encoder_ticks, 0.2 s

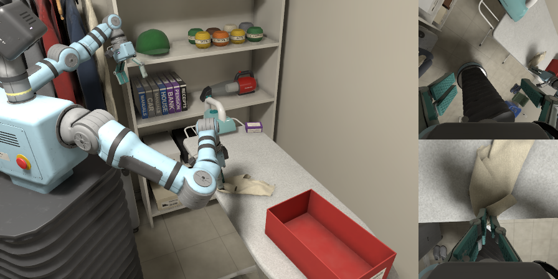R joints 2 63 115 58 -99 69, 326 -430 921, 11 -11 -99, -74 -67 -1, 7. L joints 100 -13 16 25 -114 15, 520 17 1175, -8 -34 -94, -12 -93 35, 120. Torso joints 368. Camera -480 -766 1624, 78 36 -52, 40 -92 -3
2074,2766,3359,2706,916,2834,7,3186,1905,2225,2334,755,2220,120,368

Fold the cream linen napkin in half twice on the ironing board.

2075,2765,3358,2705,916,2833,30,3187,1905,2225,2334,756,2220,120,368
